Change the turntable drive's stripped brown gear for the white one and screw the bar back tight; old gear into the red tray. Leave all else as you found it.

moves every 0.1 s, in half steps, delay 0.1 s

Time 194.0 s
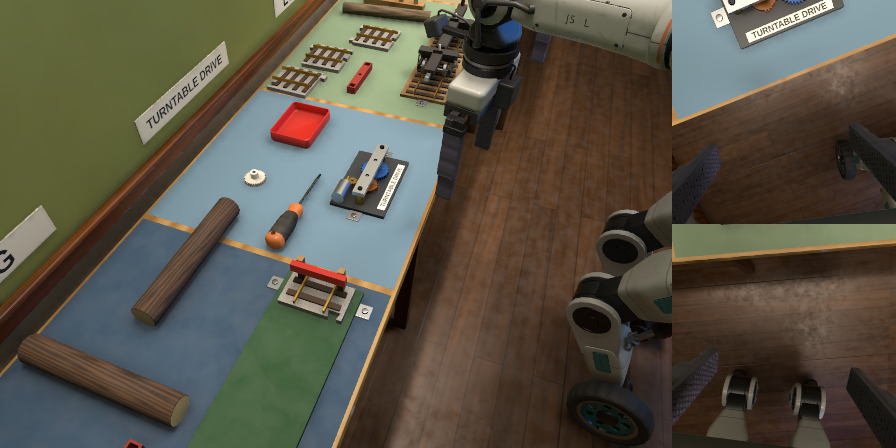C547 R606632489500600500557500582128e664575536 L546632395500600500557500582128e596556339

hold
B500500502
B501500509
B502500518
B502500528
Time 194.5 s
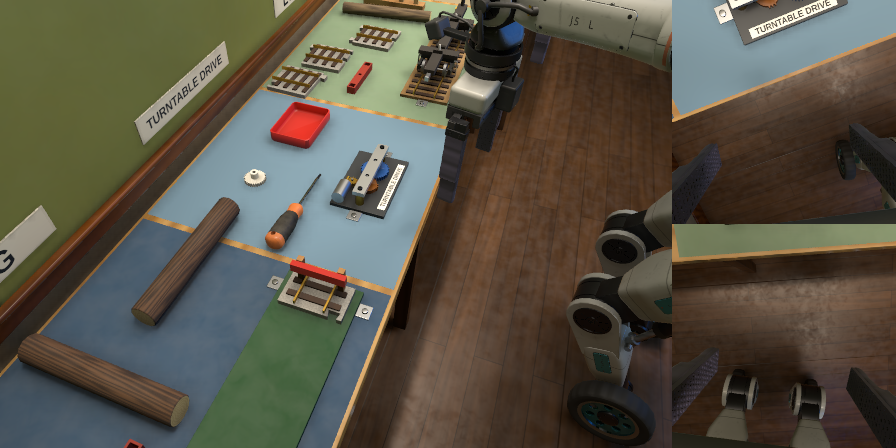C547 R604632487500600500555500583128e661575535 L547632391500600500555500583128e599556337

R499500498 L500500497 B502500536
B503500544
B504500552
B505500559
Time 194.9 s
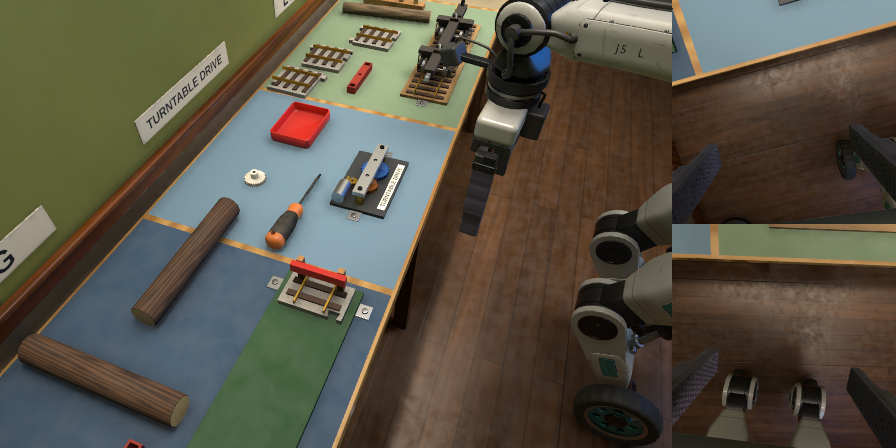C547 R596632475500600500544500590128e646575530 L552632372500600500544500590128e610557325

R499500498 B506500564
L502500499 B506501569
B506501574
L500500497 B506501577
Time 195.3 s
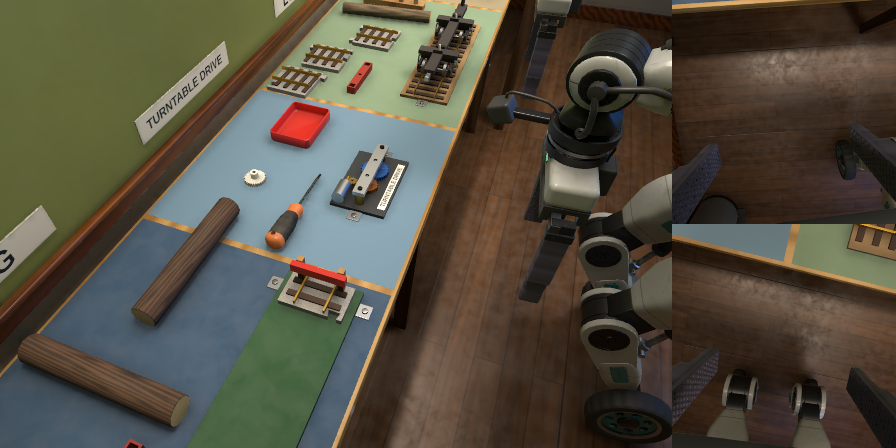C547 R586632453500600500524500597128e624575518 L565632344500600500524500597128e632557310

B506500579
L500500500 B506500580
B506500581
B506501580
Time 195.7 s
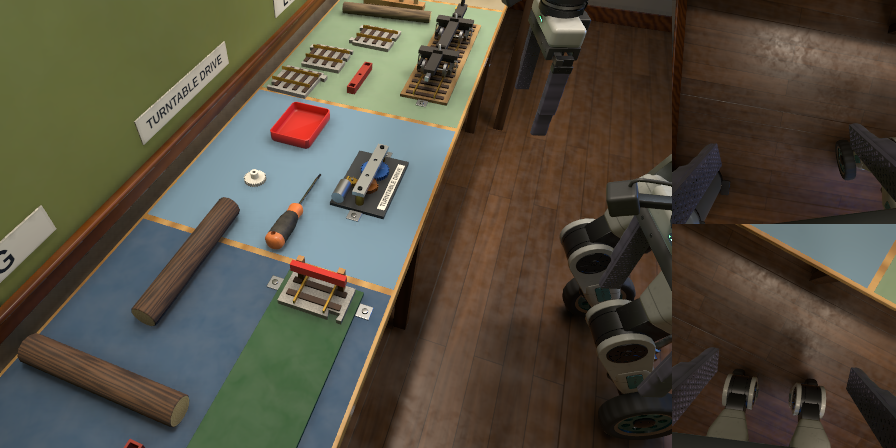C547 R581632427500600500500500600128e602575499 L587632315500600500500500600128e660557299

B506501578
B506500575
B506500571
B505500566
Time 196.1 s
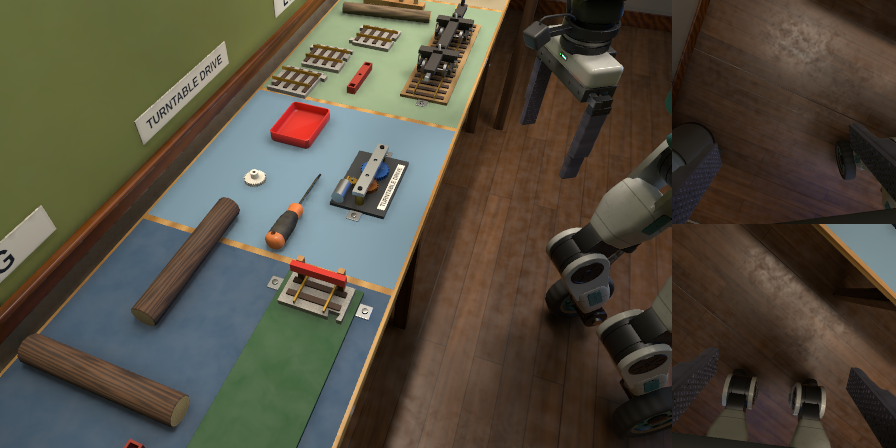C547 R582632401500600500477500597128e586575476 L614632294500600500477500597128e689557295

B505501561
B504500554
L498500501 B504500547
B503500539
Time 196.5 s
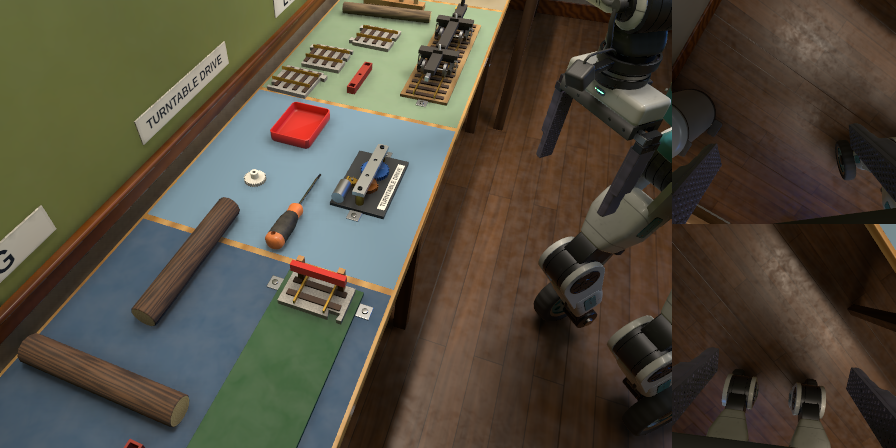C547 R587632383500600500461500592128e578575457 L636632283500600500460500592128e710557296

B503500530
R500500503 B502500522
L498500501 B501500513
L496500501 B501500503
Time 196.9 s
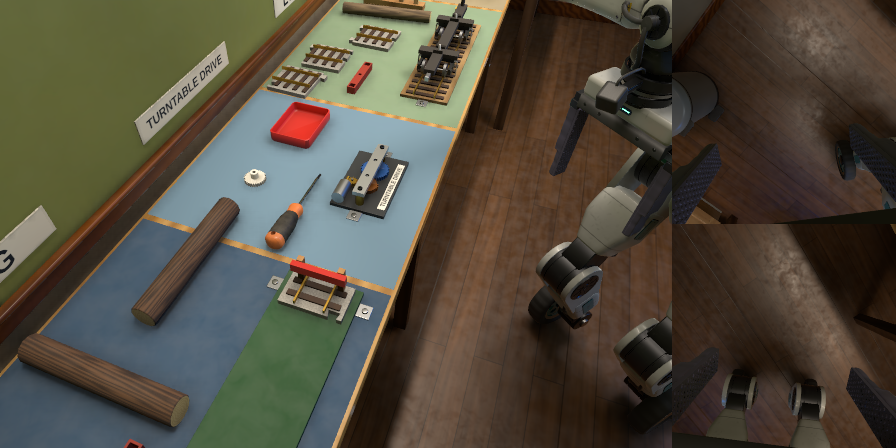C547 R590632376500600500454500589128e575575449 L646632279500600500454500589128e718557298

B507500494
B518500486
B529500477
R494502499 B540499469
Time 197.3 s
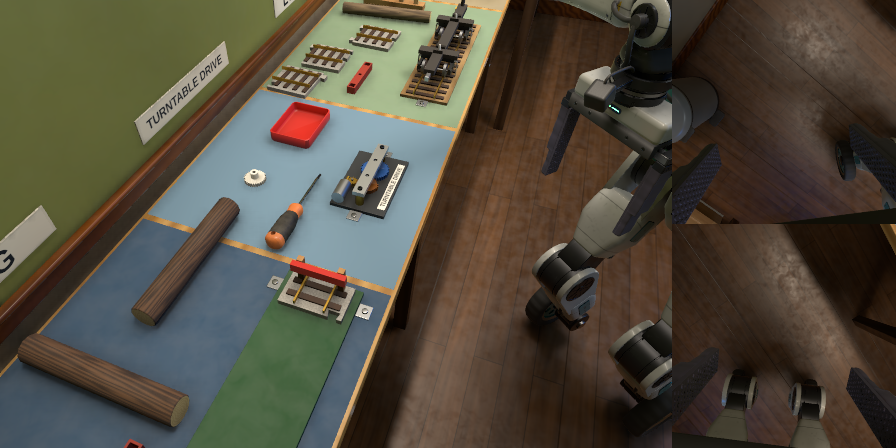C547 R582632377500600500458500591128e570575450 L633632278500600500457500590128e706556294

B548498462
B555498456
R498502501 L498500501 B561497452
L498500501 B564497450
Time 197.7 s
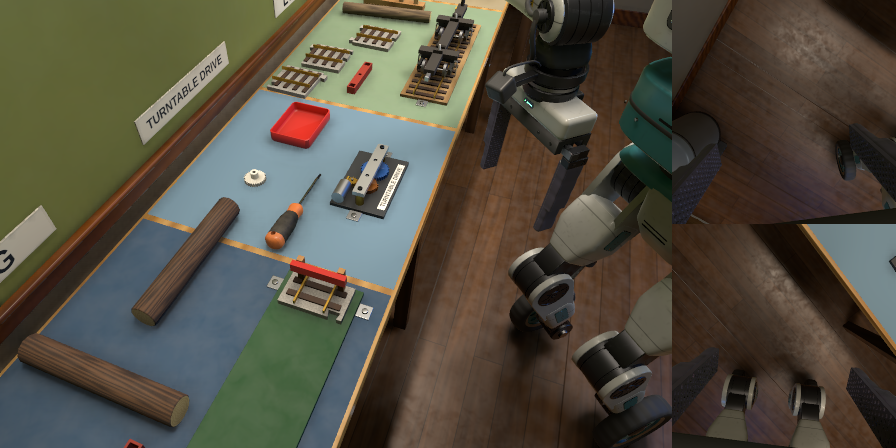C547 R554632382500600500470500595128e552575456 L593632276500600500470500595128e667556283

B565497448
B565497448
L500500500 B562497451
B558497454
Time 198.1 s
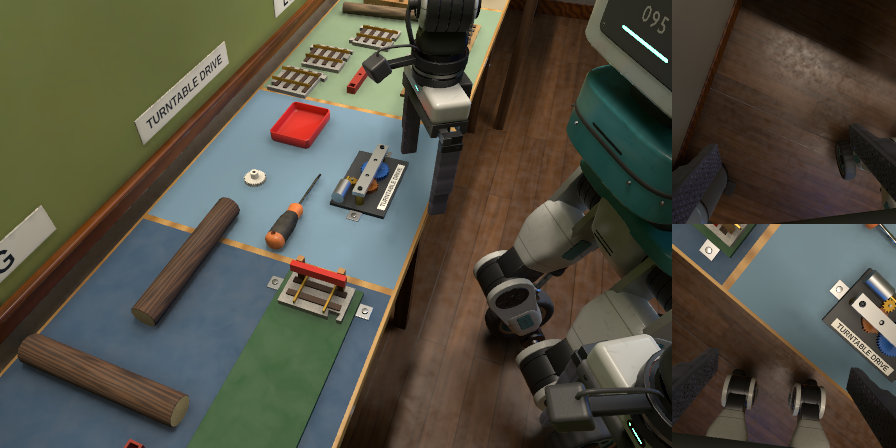C547 R522632392500600500485500599128e532575466 L543632282500600500485500599128e618556277

B551498459
B544499465
B534499472
B524499481
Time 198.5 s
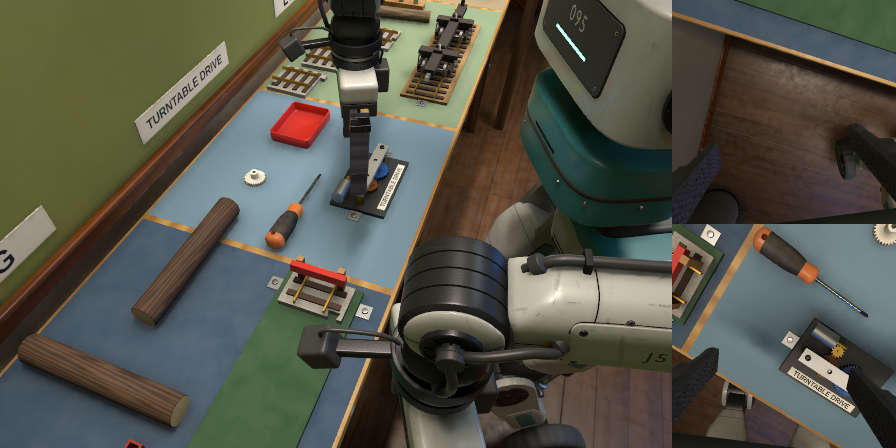C547 R500632402500600500496500600128e518575475 L510633291501600500496500600128e583556277

L504498499 B513500490
R503498498
hold
hold
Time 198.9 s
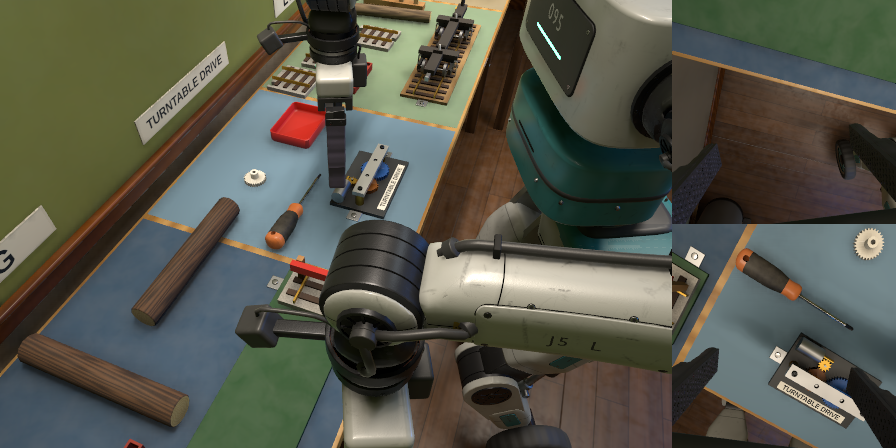C547 R497632404500600500498500600128e516575476 L505632292500600500498500600128e578556277

hold
hold
hold
R490506500500482500500
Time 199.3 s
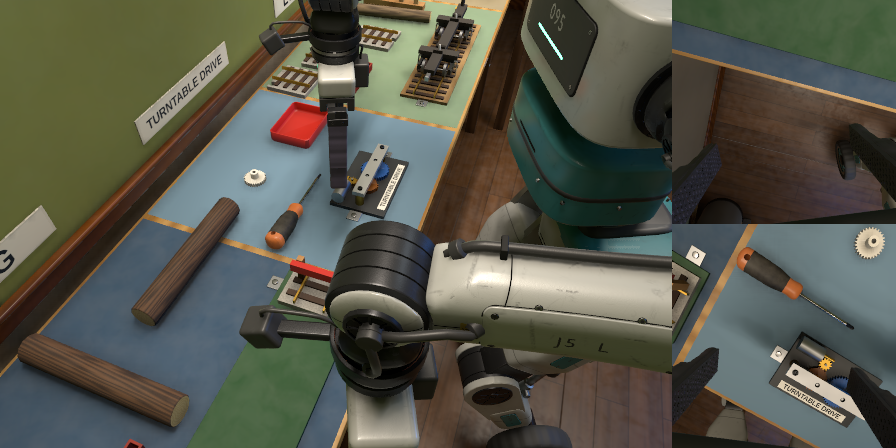C547 R497632404500600500498500600128e516575476 L505632292500600500498500600128e578556277

R477514500500460500460
R466520498500444500460
R460522497500434500460
R458526497500428500460
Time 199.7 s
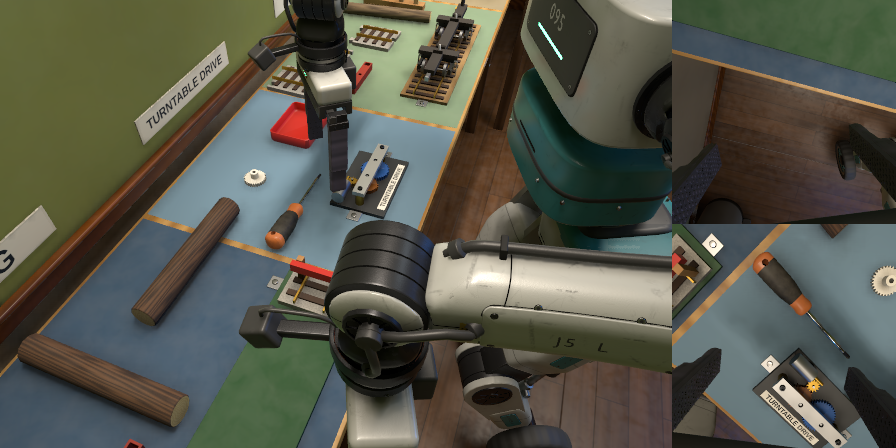C547 R491636404500600500460500592101e516577474 L505632292500600500498500600128e578556277

R458526497500426500460
R459524499501426502468e499508483
R459524499500430503500e498506481
R463520498498440501500e499502483
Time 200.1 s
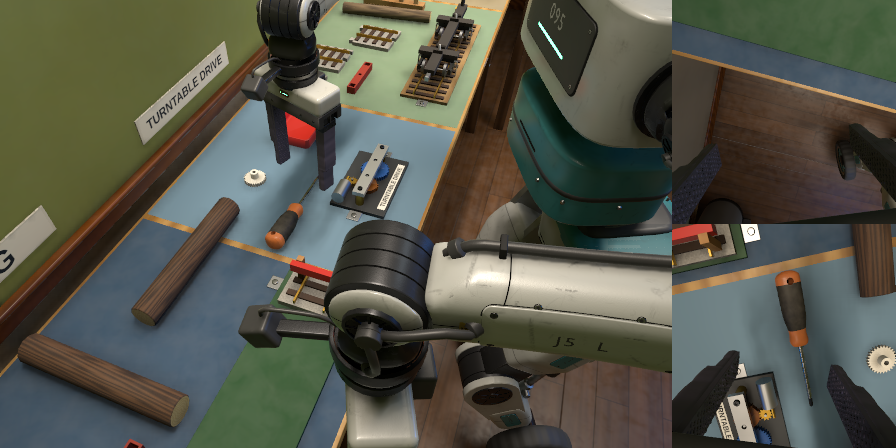C547 R481641403500600500418500557074e516580469 L505632292500600500498500600128e578556277

R472516499500452500500
R484506499501472502500
hold
R500500500498500501500
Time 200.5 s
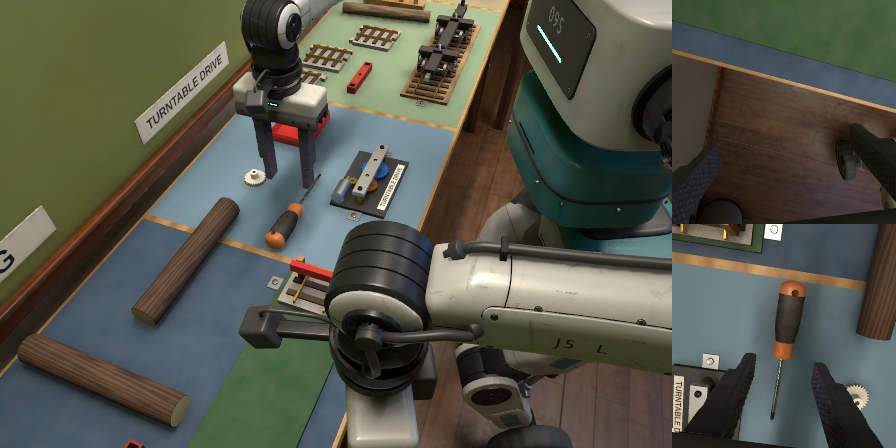C547 R477643403500600501407500537056e516580467 L505632292500600500498500600128e578557277

hold
R500506500
R502528499
R499556498
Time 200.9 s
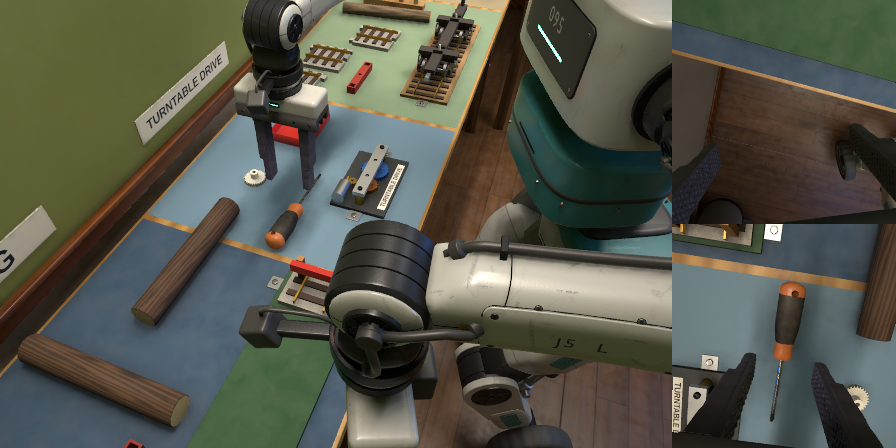C547 R478646403500600500407500537056e516582468 L505632292500600500498500600128e578557277

R499576498500502500500
R499582498
R499566498
R502542499
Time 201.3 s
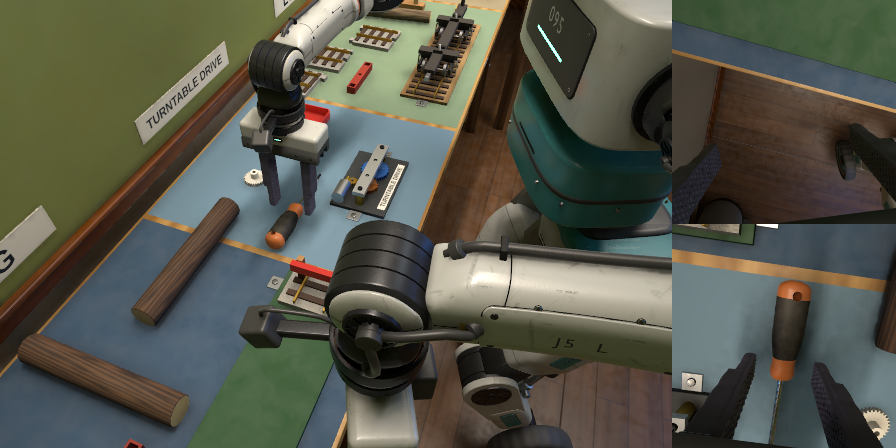C547 R477662403500600500408500538056e516590467 L505632292500600500498500600128e578557277

R500520500
R500506500
hold
R500500500500500500460
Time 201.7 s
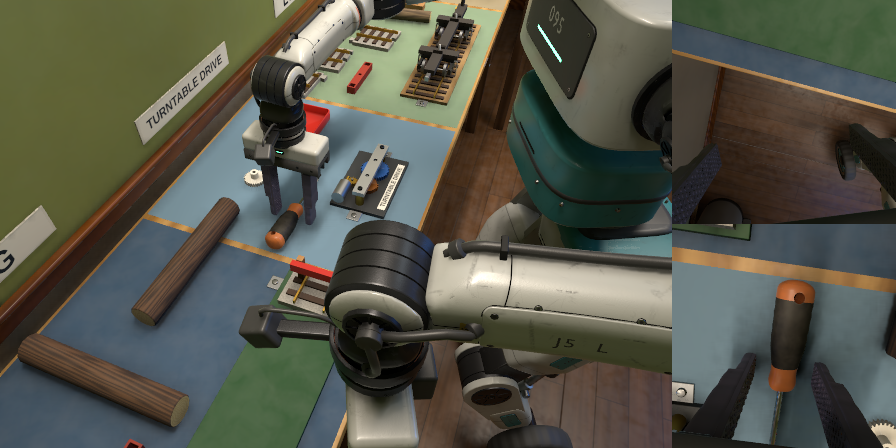C547 R477664403500600500408500538056e516592467 L505632292500600500498500600128e578557277

R500500500500500500460
R500500500500500500460
hold
R500500500500500500460
R500500500500500500490
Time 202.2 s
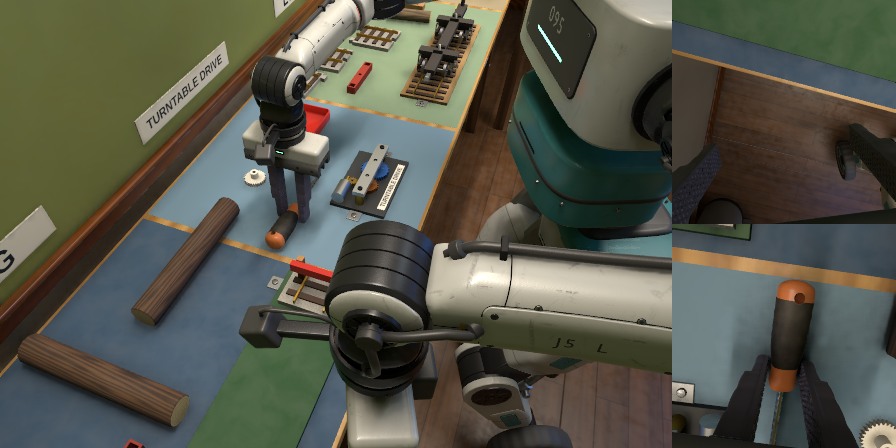C547 R477664403500600500408500538027e516592467 L505632292500600500498500600128e578557277

R500496500500500500490
R500478500500500500490
R500458500
R500448500e497470500
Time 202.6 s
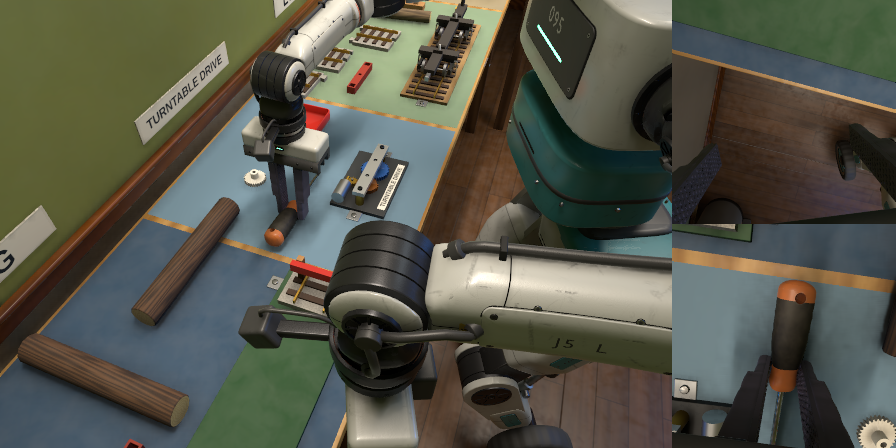C547 R477660403500600500408500538027e516590467 L505632292500600500498500600128e578557277

R500450500e498468501
R500470500
hold
hold
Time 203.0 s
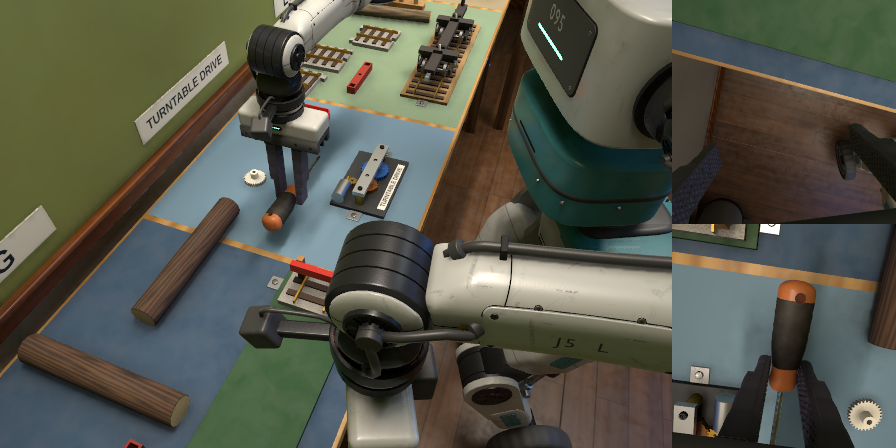C547 R477653403500600500408500538027e516586467 L505632292500600500498500600128e578556277

hold
R500498500
L502498499501502502500
L503496498501504502500
L505496496503508500500e509498498
L506496495504510502500
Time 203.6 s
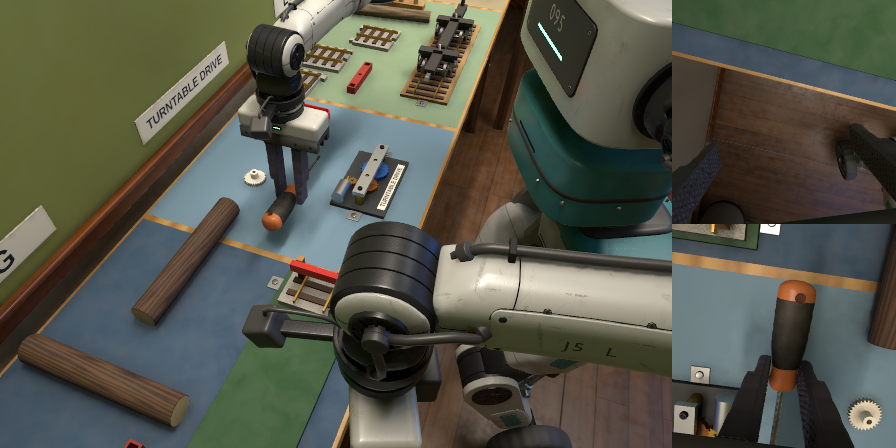C547 R477653403500600500408500538027e516585467 L505632292499600501501499600128e579557277

L508494494505512504500e519502495
L509494496506514505500e522500496
L509492498506516505500e524504495
L510492500508520507500e522510493
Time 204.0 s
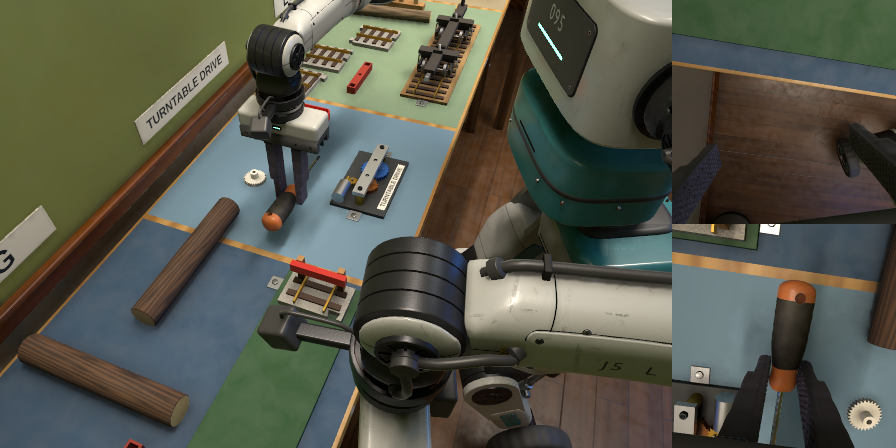C547 R477653403500600500408500538027e516585467 L507630291496600506512494599128e584558275

L510494500509524508500e527514492
R500500500 L510494503510526510500e527516492
L509494508512528509500e527518492
L507494512511532512500e524522492
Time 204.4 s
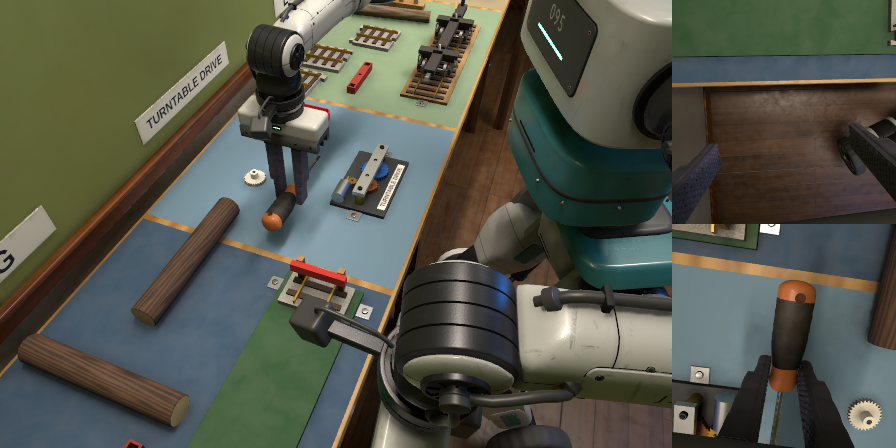C547 R477653403500600500408500538027e516585467 L509629292491598516532488594128e590562273

L505496516512534513500e524526492
L503496523513536518500e522528493
L500496530515540519500e518530494
L498494537513544520500e511532494
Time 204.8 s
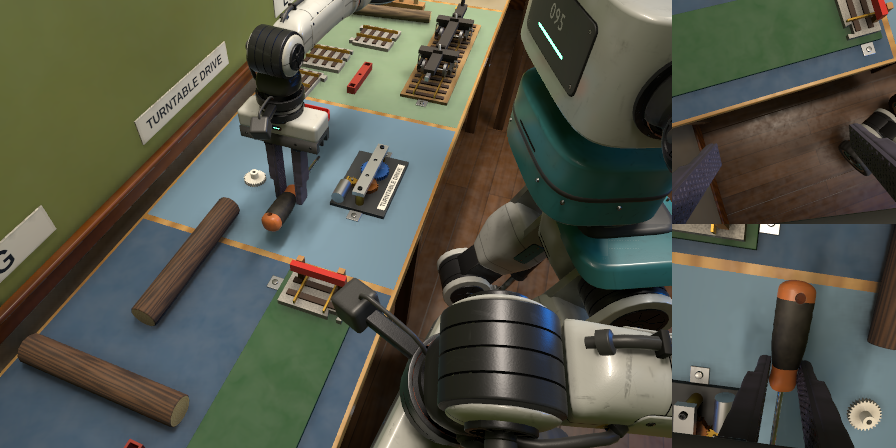C547 R477653403500600500408500538027e516585467 L510628297485595529558485580128e595568272

L494492542513546523500e511536494
L489490548512548526500e504540495
L487488552512550529500e496538495
L486484558510550530500e491536494
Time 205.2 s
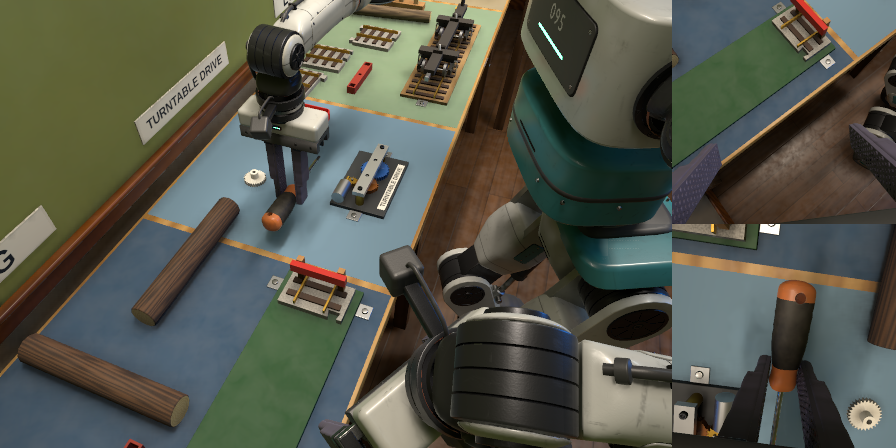C547 R477653403500600500408500538027e516585467 L508626307481588544585493552128e595576271

L486478564510552533500e485532497
L485478567508554534500e482532499
L485474569508554537500e476528501
L485470569506554538500e470528500
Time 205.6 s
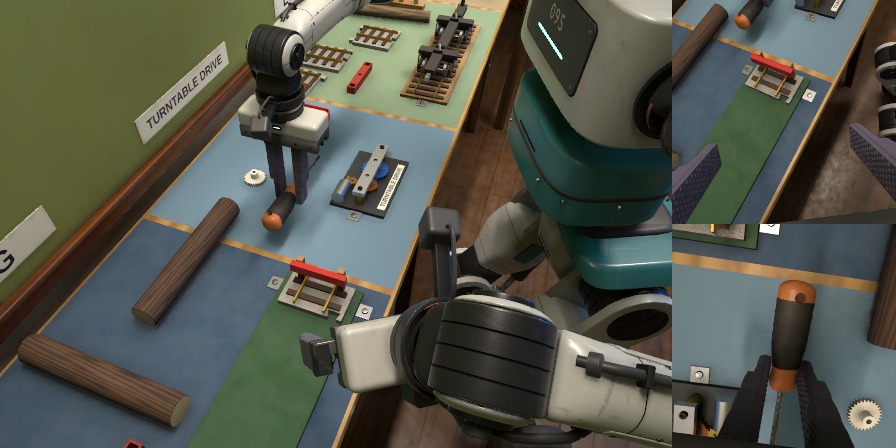C547 R477653403500600500408500538027e516585467 L505621321480579558598515514128e591583271

Re498500501 L488468570506554538500e467514503
L492464569503554538500e467506503
L494462568502552539500e467504503
L497464565501550537500e467500503
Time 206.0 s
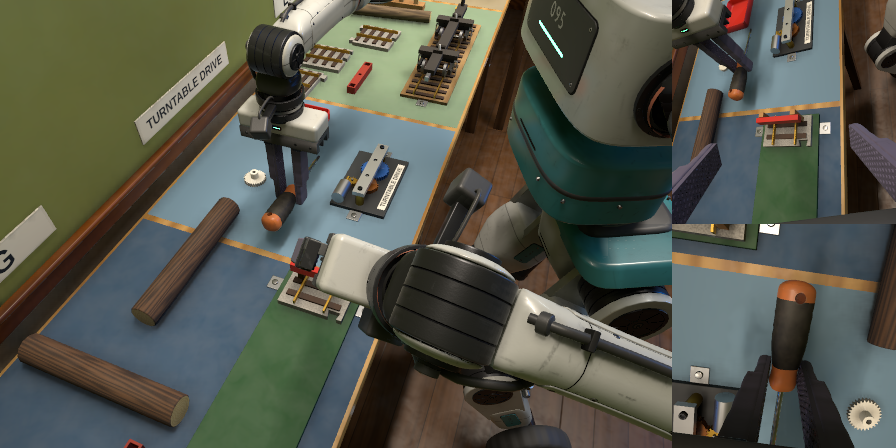C547 R477653403500600500408500538027e516585467 L503613337484572568587542476128e583586272

L499464561501548537500e466498505
L504464558499546536500e466492505
L506468554498544534500e469488506
L506468548497540532500e472486506
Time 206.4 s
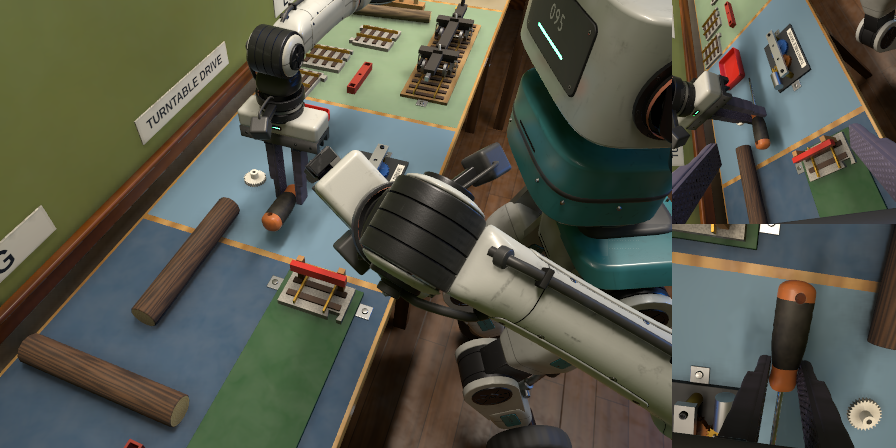C547 R477653403500600500408500538027e516585467 L504606349490569572559562449128e576584273

L508472544497538530500e474484505
Re499500498 L509474538498536527500e478482507
L508478534497532525500e479482509
L507480530497528522500e485482507
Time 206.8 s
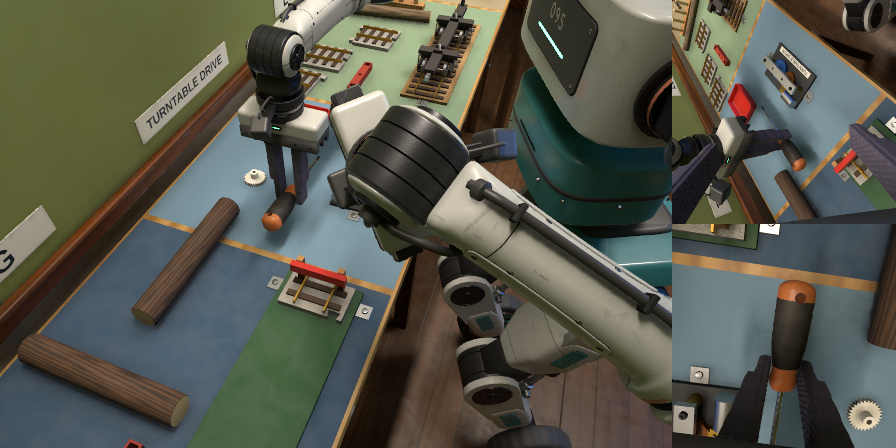C547 R477653403500600500408500538027e516585467 L505600358495569572529570435128e570580275

L509482526497524520500e485482507
L509486521498520517500e491484504
L508490517498518514500e491486504
L504492512498514511500e491490504
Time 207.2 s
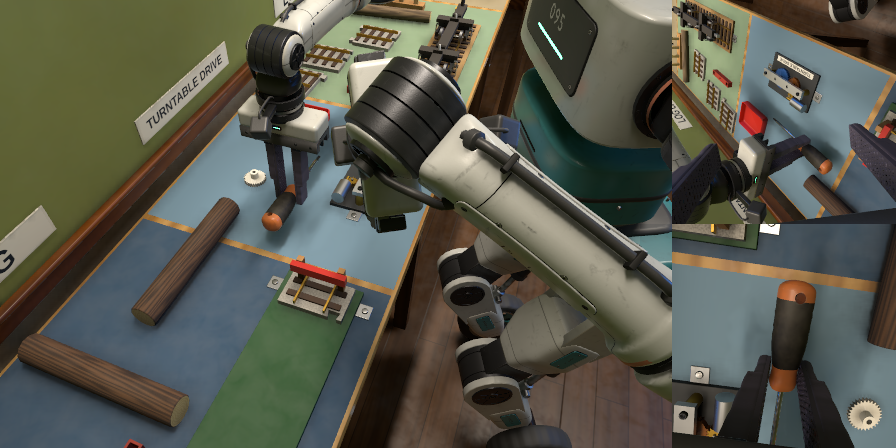C547 R477653403500600500408500538027e516585467 L507597363498570571508571430128e567577276

L503494508498510507500e492494503
L504496505498506504500e498492501
hold
hold
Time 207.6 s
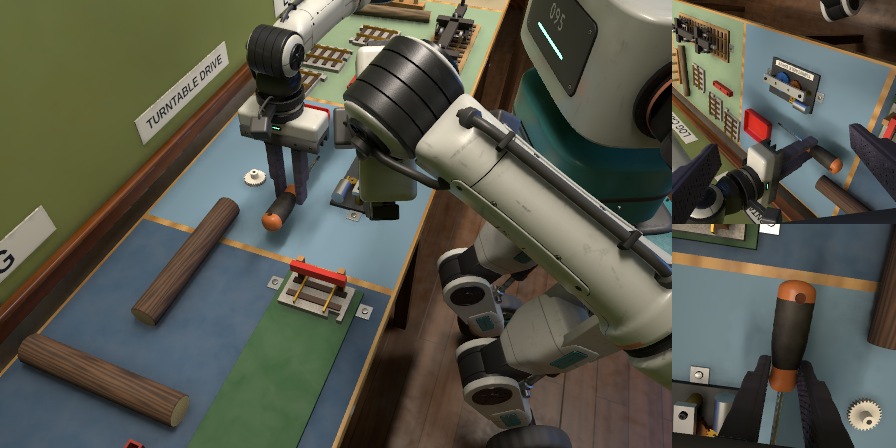C547 R477653403500600500408500538027e516585467 L508596364499571571501571429128e566575277

R500494500 L499500506500500500460
R503472500497498500500 L498500527500500500460
R508446501494496499500 L498500554500498500460
R524426502483490501500 L498498580
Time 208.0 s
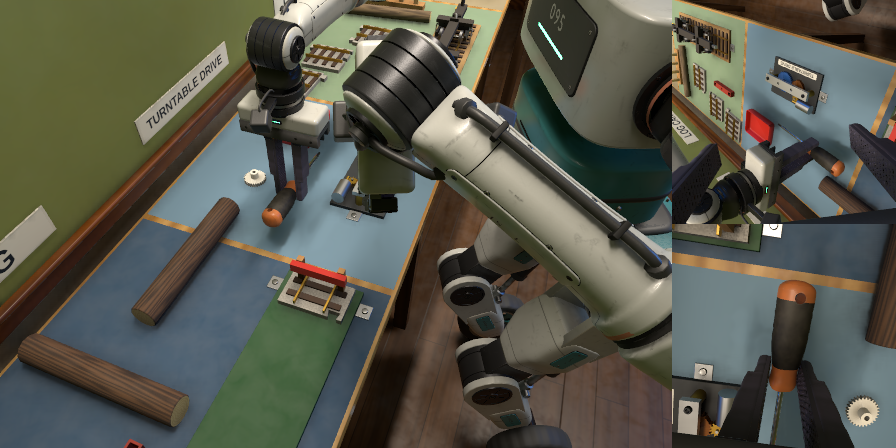C547 R478647403500600498407501537027e516583469 L508596370499571570502571429110e563575278

R542420503470484500500 L497498592501500502460
R552428506463480501500 L497498585501500502467
R559442505460478500500 L498500567
R562448506458476504500e528522599 L498500537
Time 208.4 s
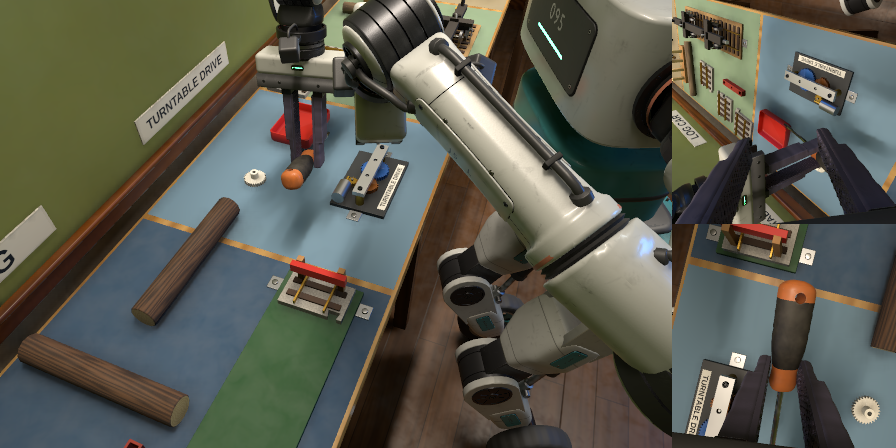C547 R489632403500596472403506523027e518583489 L507596388498571570502571429056e552573285

R560450507458476507500e534524595
R561450504458478507500e541530590
R559452505459478509500e545530582
R552456506464482509500e542528566 Le503492500
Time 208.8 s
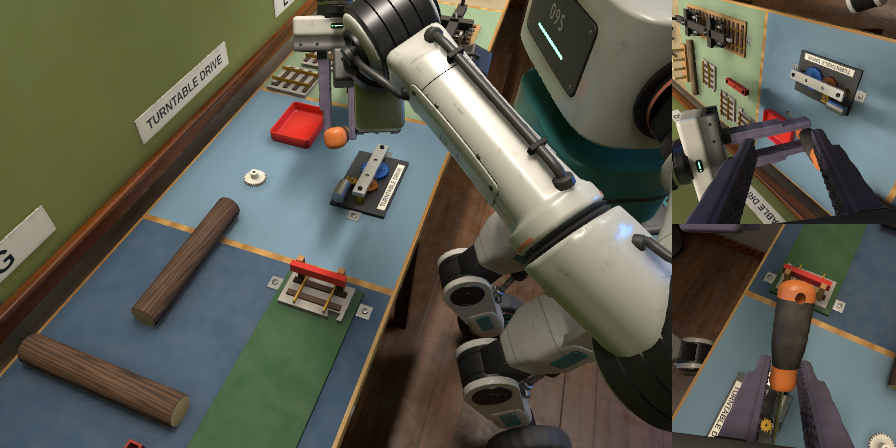C547 R502621405500583444400503504027e527589509 L507596389498571571502571429056e552573285

R541466504472486506500
R523480500484492502500
hold
R500500500
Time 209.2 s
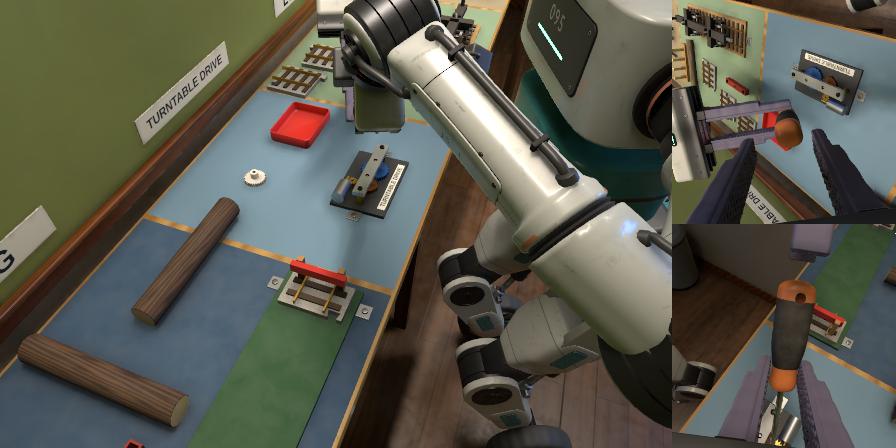C547 R507616405501575433400500498027e532592515 L507596389498571571502571429056e552572285

R500500500500500500500
L501504504
L500518520
L499536538500502497500
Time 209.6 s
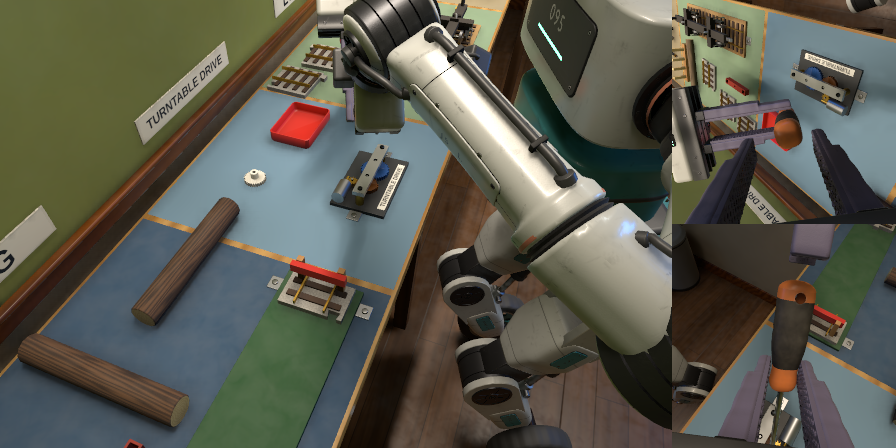C547 R507616405501575433400500498027e532592515 L507597391498571571502571429056e551572286

L497552552
L498558557500500500500
R500500500 L501548547
L500532533e482500516
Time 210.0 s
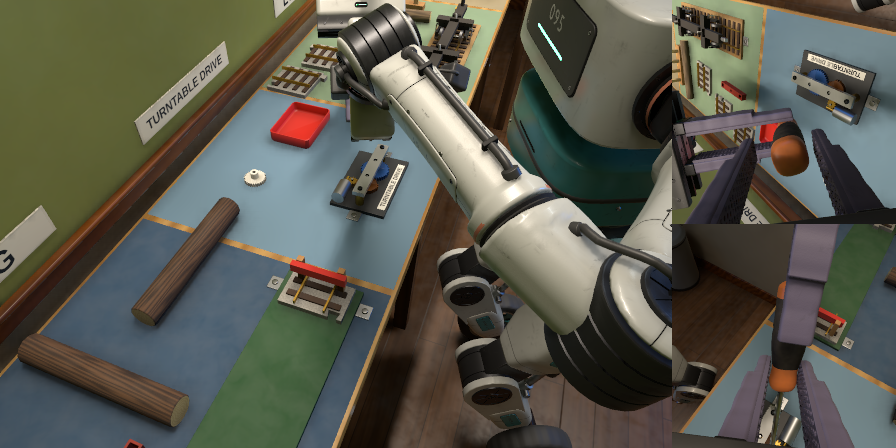C547 R507616405501575434400500498027e532592515 L507609402499571571502571429056e544576291

L499516516
hold
hold
L500498500500500500460
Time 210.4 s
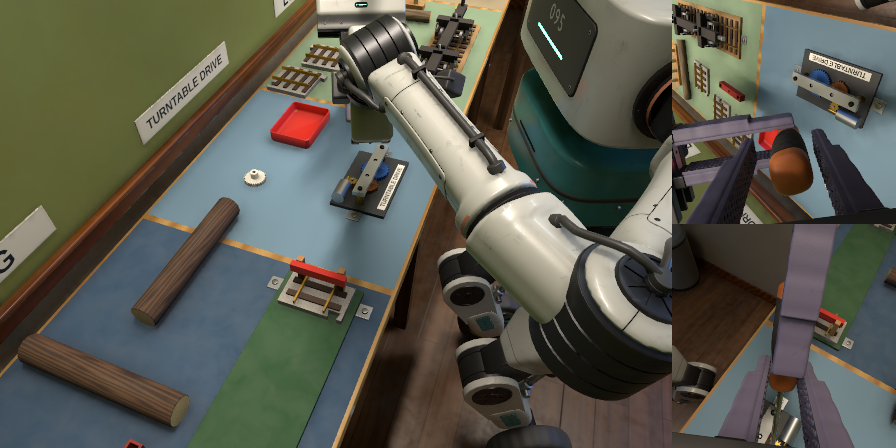C547 R507616405501575433400500498027e532592515 L507611404499571571502571429056e543575291

L500498500500500500460
L500500500500500500460
L500500500
L500500500500500500460
L501496504503500500469
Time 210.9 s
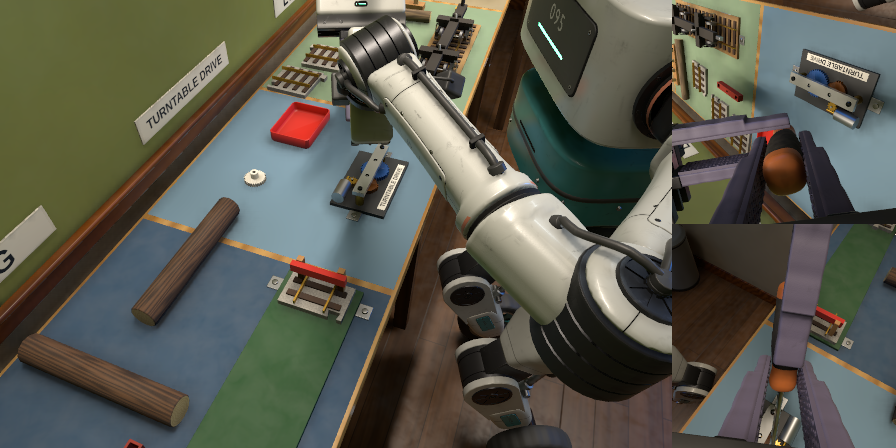C547 R507616406501575433400500498027e532592516 L507611404499571570502570429029e544575291

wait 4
R500504497500500500529
hold
hold
hold
L500496503
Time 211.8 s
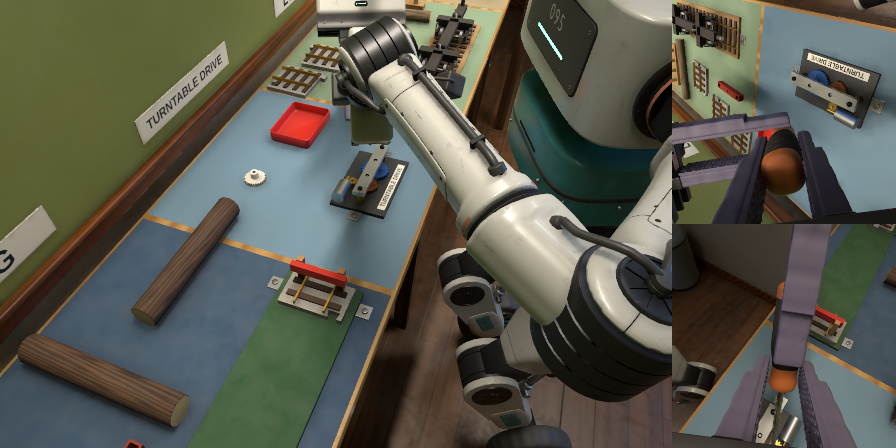C547 R507616405501575433400500498052e532592516 L507611404499571571502571429029e544575291

R500500500
R500488510
R499470526
R495458549502500499500
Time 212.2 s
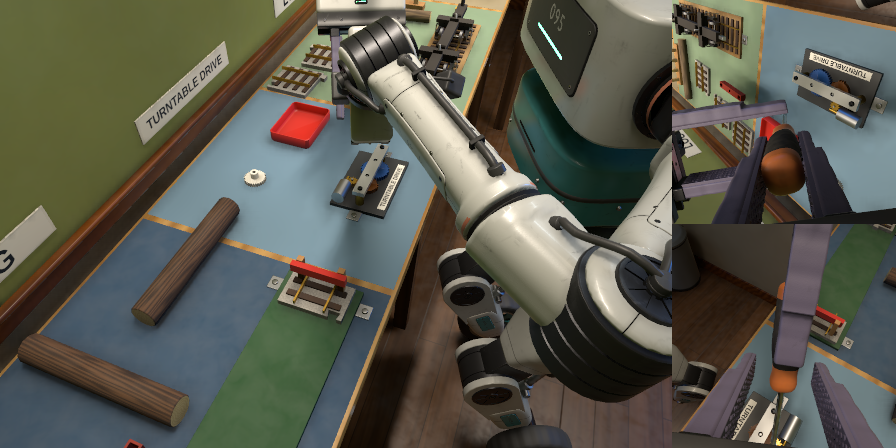C547 R507613408501575433400500498056e533591517 L507611404499570571502571430029e544575291

R491452570506502498500
R484470585512506496500
R475500592519508495500
R466524594525510493484 L500500503494504505500
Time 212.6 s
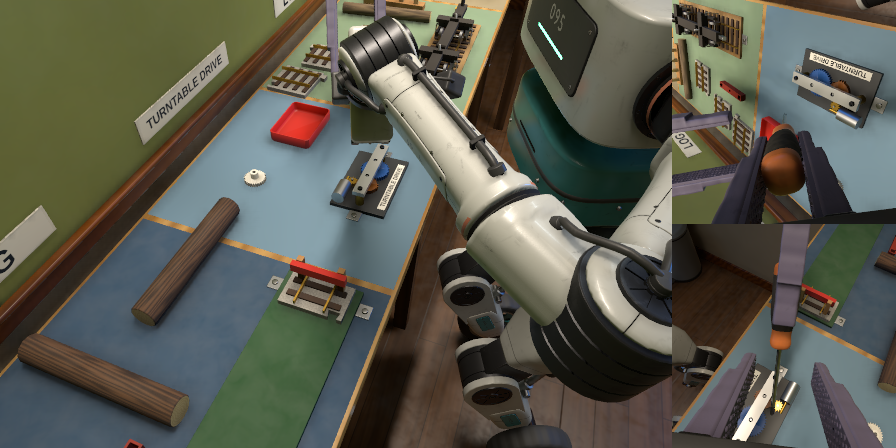C547 R504607425501580440400502502056e538587523 L507611404499570571502571430029e544575291

R463540591528512491500e515484516 L499502506482514513500
R463546591530514493500 L500504507473524521500
R463548591529514495500 L502506509465532524500
R465548589529514495500 L500506507463536523500
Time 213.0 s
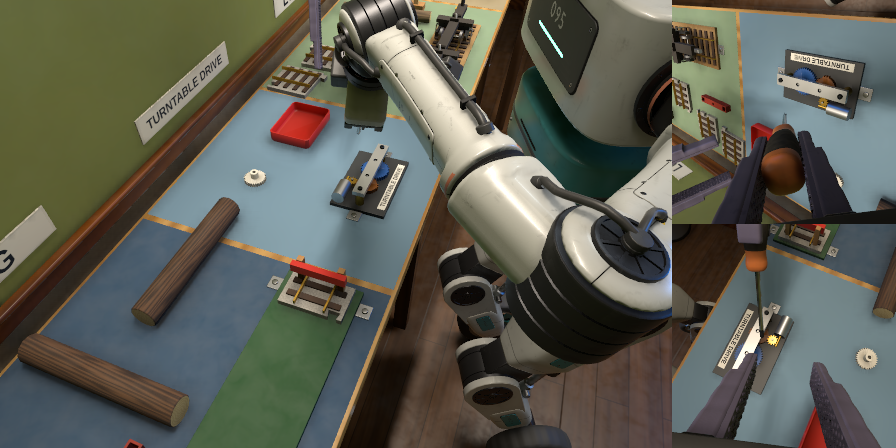C547 R496617445501591458401507512040e541584526 L507612406499582557480556419029e537569299

R465546589529516495500 L500504507461540522500
R463544591529516495500 L503502508462542519500
R463544591529516498500 L503502508462542516500
R463544591529516498500 L500502507461544512500e474458585
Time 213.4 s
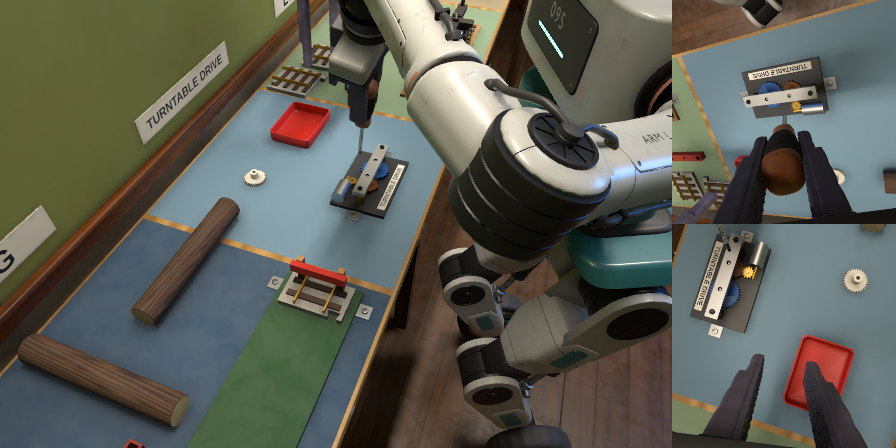C547 R488627465500597478403506525040e542584527 L508612407500595531448526419029e529560315

R463544591529516498500e501498502 L500502507462544509500
R466540581527514499500e500496500 L500500507465542507500
R472532569524512502500 L501498504471536505500
R481522545516506501500 L501500502480524503500
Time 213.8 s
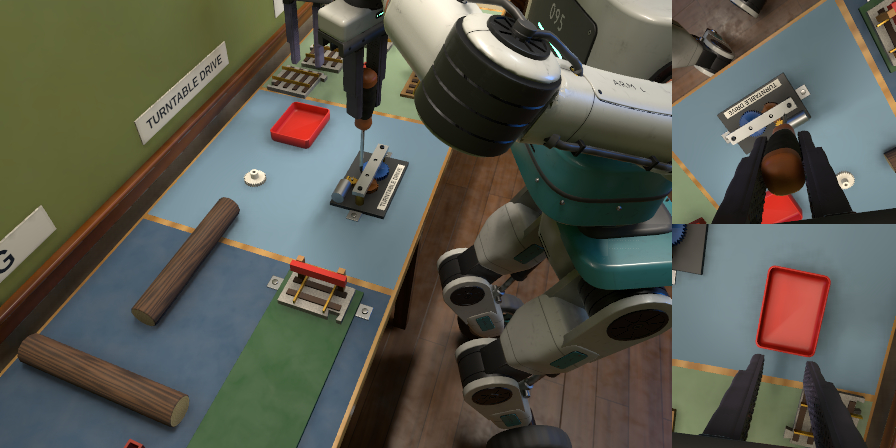C547 R481635483500600497407501536040e542584527 L508612409500600504424503435029e525553333

R492510519 L501500502
hold
R500498500501502502500
hold
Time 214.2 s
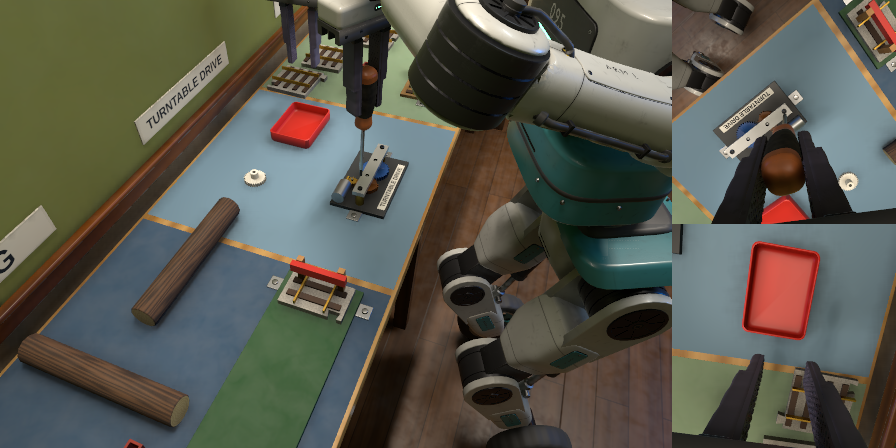C547 R480636486500600500407500537040e542584527 L508612409500600500421500439029e525553336

R500500500
L500510503
L498524507499502498500
L498530507
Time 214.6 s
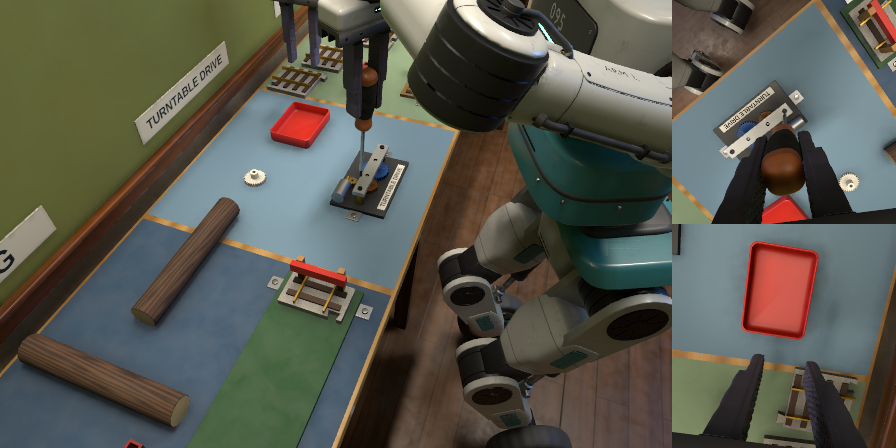C547 R480636486500600500407500538040e542584527 L508615409500600500421500439029e524554336

L498524504
L500520500
L500518500
L500514500
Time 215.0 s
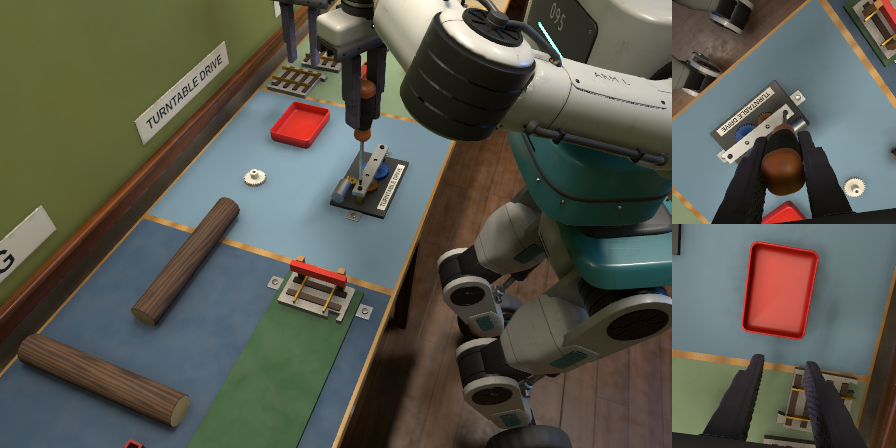C547 R480636486500600500407500538040e542584527 L507620410500600500421500439029e523557337

hold
hold
hold
L498504501502452499500e504488499
